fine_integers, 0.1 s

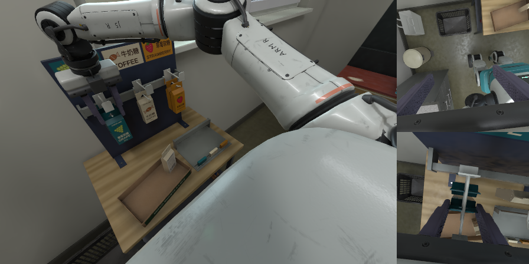R 602 -108 297, 14 0 -99, -2 -100 0, 55. L 257 270 626, 0 0 -100, 0 -100 0, 128. Base. Head -44 47. Camera 128 -55 620, 50 -47 -73, -69 -72 0
60192,-10783,29685,-31337,299,-2159,5536,25691,27002,62570,31408,18,15,12800,0,0,0,-7599,8157

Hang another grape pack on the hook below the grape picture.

60544,-10845,29485,-31333,297,-2212,5335,25680,26992,62573,31407,18,12,12800,4,-2,-4,-7599,8153
